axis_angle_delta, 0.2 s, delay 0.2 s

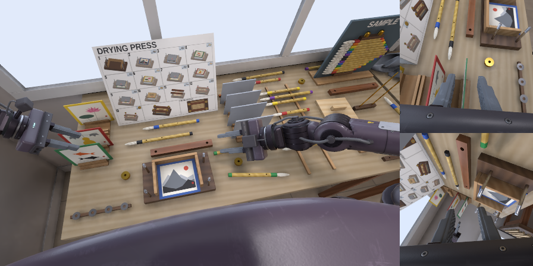R 378 -140 930, 32 79 -53, -86 0 -52, 35. L 471 300 939, -3 -64 -77, -100 0 3, 35. Base. Head -12 59. Camera 120 -13 1456, 50 -10 -86, -20 -98 0

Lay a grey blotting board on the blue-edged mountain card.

right position: 5.4 -8.3 0.5; rotation: 0.00 1.00 0.02 19.7
left position: 0.0 0.0 0.0
head: 0.2 -0.2
